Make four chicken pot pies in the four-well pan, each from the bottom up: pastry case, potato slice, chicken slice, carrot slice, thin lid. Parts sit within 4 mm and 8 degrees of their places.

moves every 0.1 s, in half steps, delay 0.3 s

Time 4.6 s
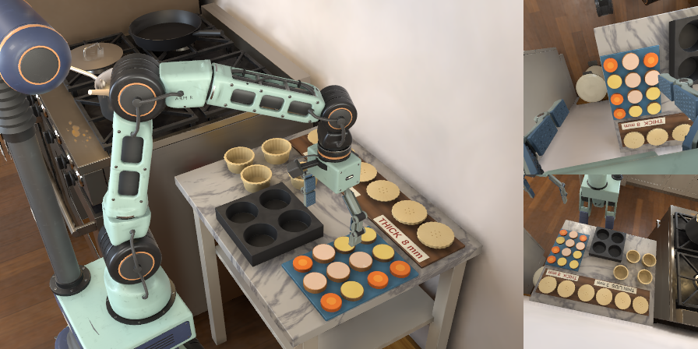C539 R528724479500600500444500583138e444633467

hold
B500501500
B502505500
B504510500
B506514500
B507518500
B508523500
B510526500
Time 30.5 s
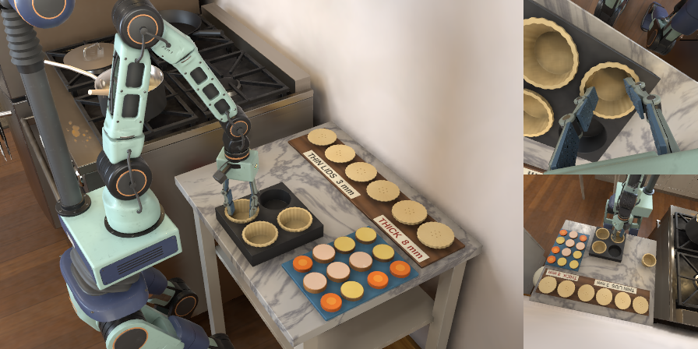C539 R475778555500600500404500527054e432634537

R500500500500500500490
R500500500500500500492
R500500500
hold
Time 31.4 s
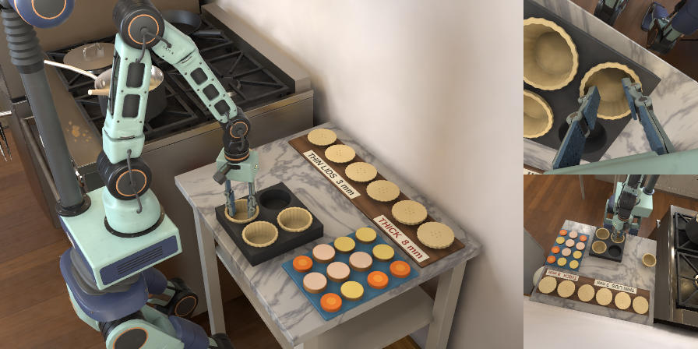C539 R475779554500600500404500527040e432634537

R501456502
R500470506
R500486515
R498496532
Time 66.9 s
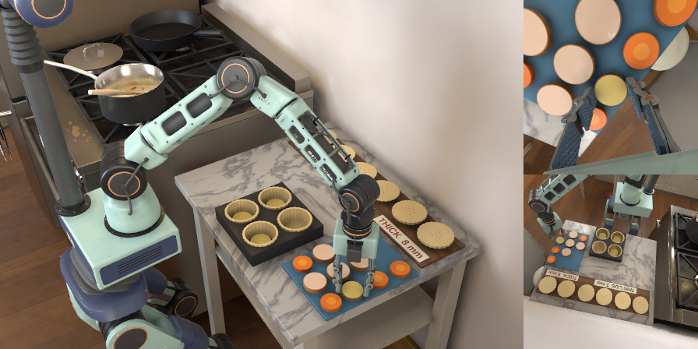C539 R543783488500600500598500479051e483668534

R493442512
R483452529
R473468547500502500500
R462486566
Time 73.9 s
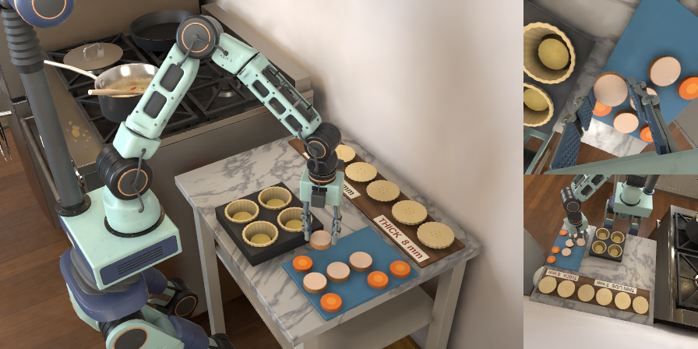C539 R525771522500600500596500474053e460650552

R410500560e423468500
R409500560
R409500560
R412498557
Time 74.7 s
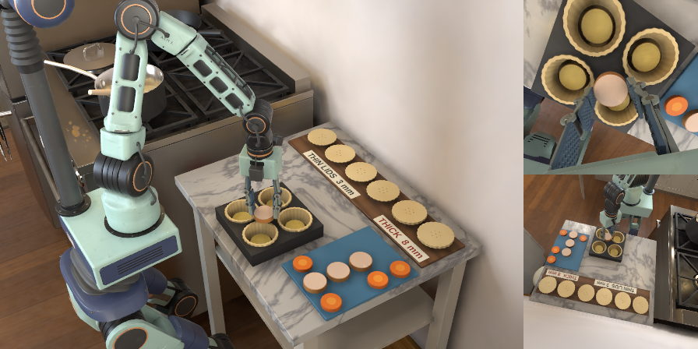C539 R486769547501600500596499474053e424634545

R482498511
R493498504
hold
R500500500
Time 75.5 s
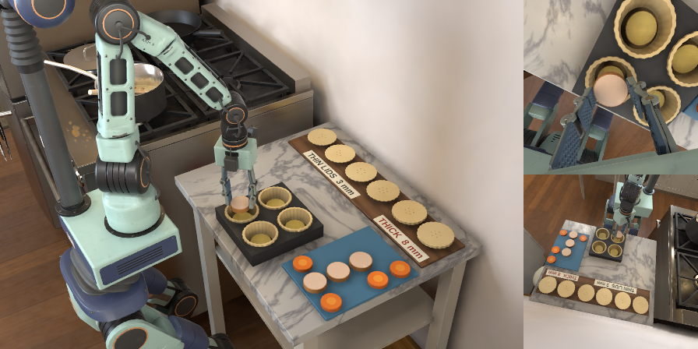C539 R475769554500600500596500474053e420632538

R503522503
R500520500
R500514500
R500508500500500500506
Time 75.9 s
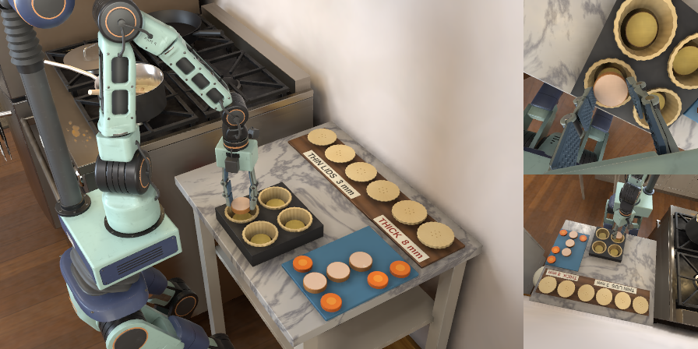C539 R475771555500600500596500474053e421633542

R500504500
hold
R500500500
hold
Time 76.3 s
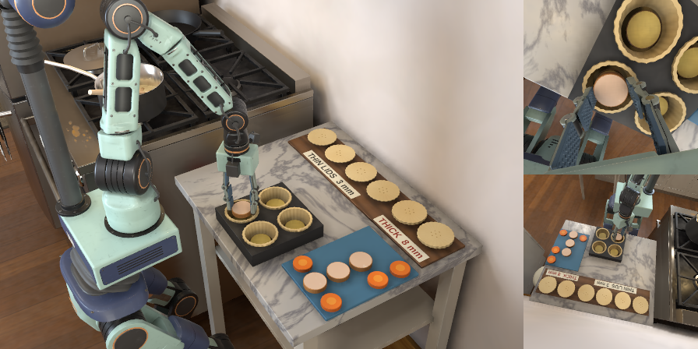C539 R475774555500600500596500474055e423634547

hold
R500490500
R500480500500500500507
R502484499
R507494496
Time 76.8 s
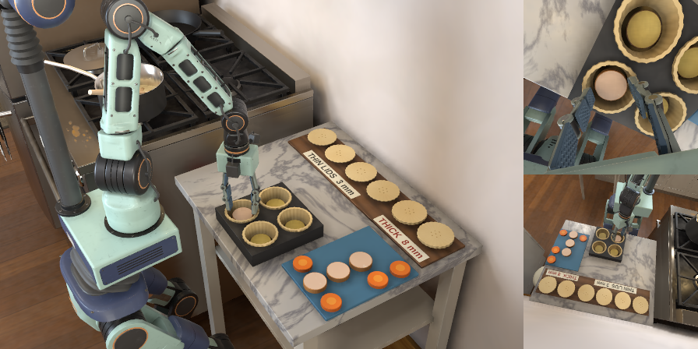C539 R475774555500600500596500474059e423634547

R522498488
R537498477
R559500467
R576502459
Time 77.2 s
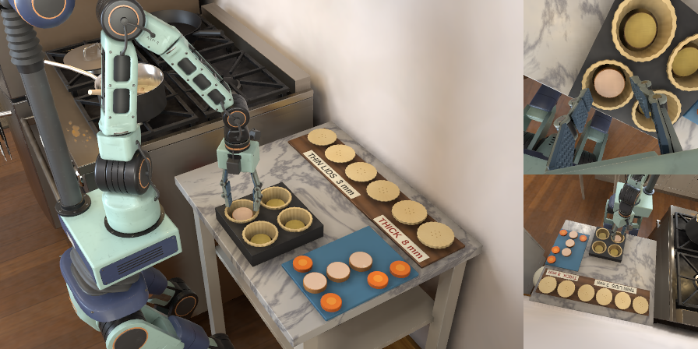C539 R477772554500600500597500474066e422633544

R586502450
R593500446
R595500447
R594500448
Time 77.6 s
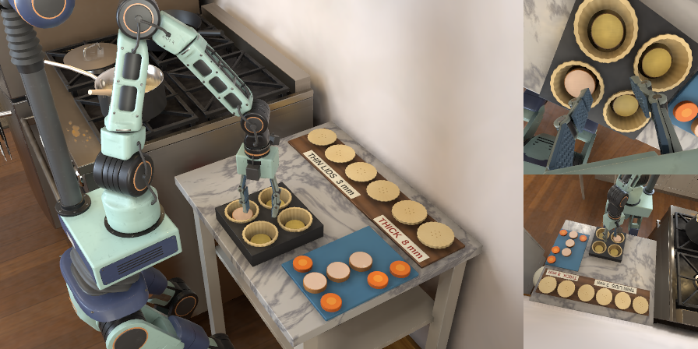C539 R493771545499600500596501474066e434638552

R595500445
R594500448
R592500448
R594500448
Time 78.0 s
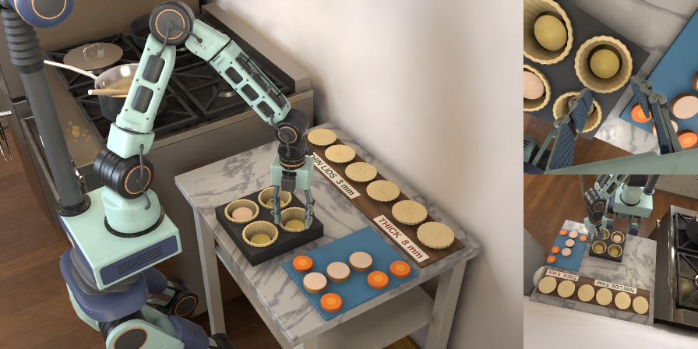C539 R512771535499600500596501474066e446644555

R595500447
R592502448
R577508456
R565514464
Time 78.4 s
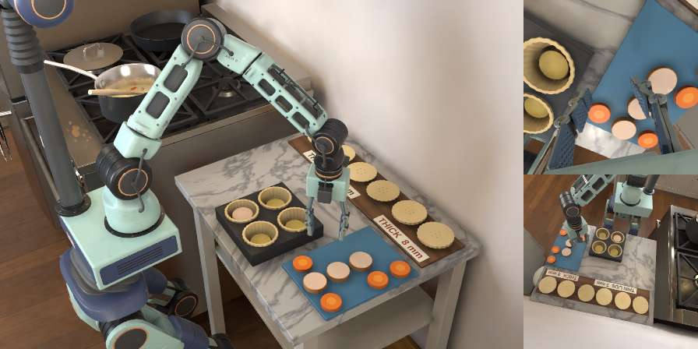C539 R535771522499600500596501474066e467656552

R545518475
R527520484
R511512493
R504504499
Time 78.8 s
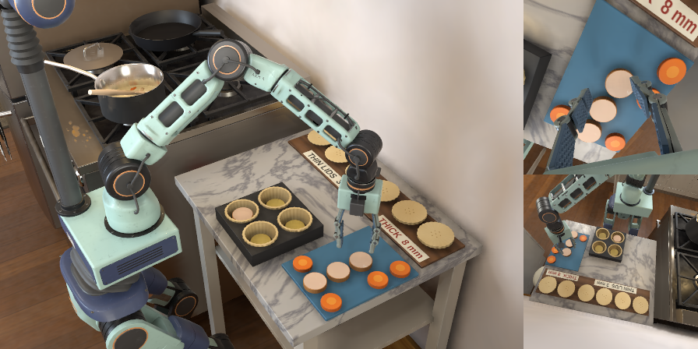C539 R549774514499600500596501474066e477664548

hold
hold
R499510496
R498520494
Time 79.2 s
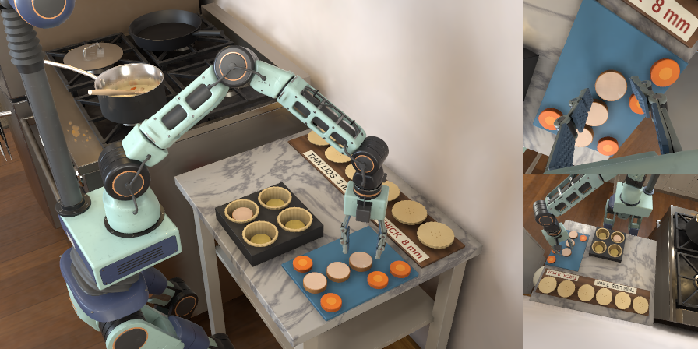C539 R551776513500600500596500473066e480667547

R498526494e509512504
R499524498e508514506
R500520500
R500512500
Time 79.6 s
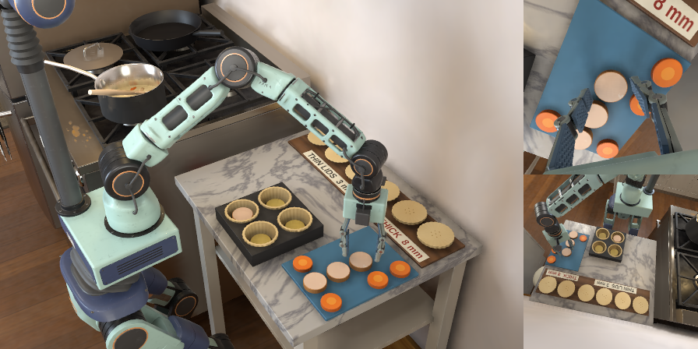C539 R551779512500600500596500473066e481668547

hold
hold
R500500500500500500485
hold
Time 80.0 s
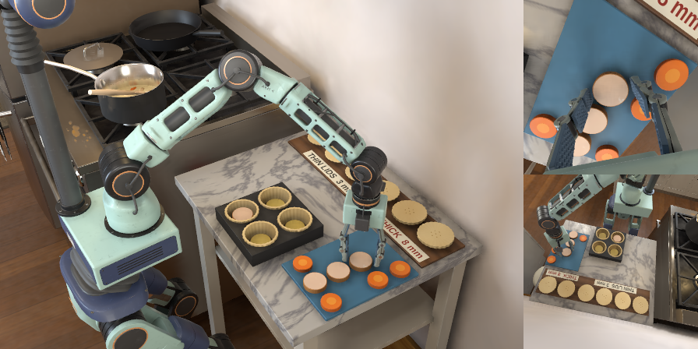C539 R551782512500600500596500474066e482670547

hold
hold
hold
R500500500500500500497
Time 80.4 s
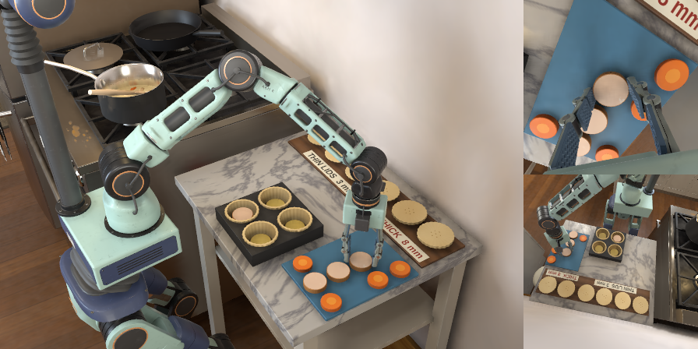C539 R551782512500600500596500474055e482670547

hold
hold
R500488500
R498472501
R495452504
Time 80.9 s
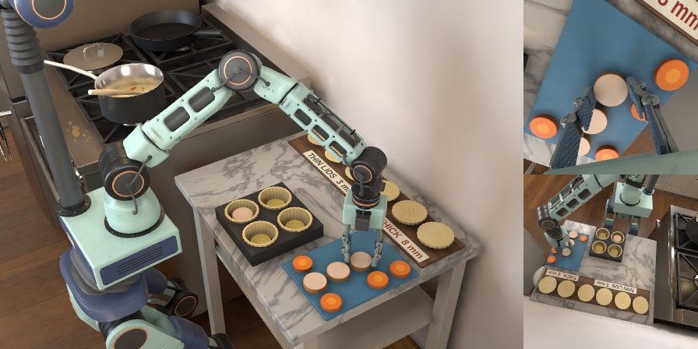C539 R551782512500600500596500474053e482670547

R491440511
R477452523
R463472539
R449488555
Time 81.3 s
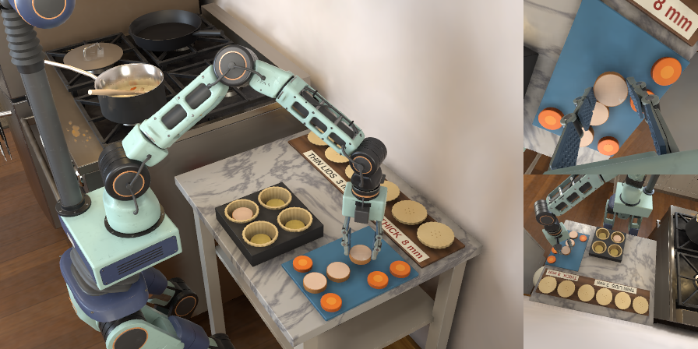C539 R550775512500600500596500474053e480667547

R435496567
R429498573
R427500576
R426500578
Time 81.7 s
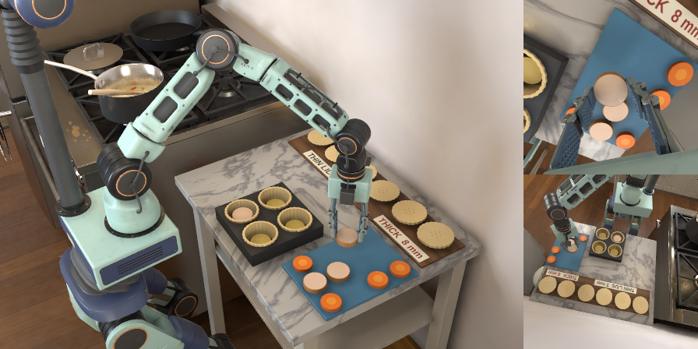C539 R541769522500600500596500474053e471659552

R426500578
R428500578
R426500578
R425498576
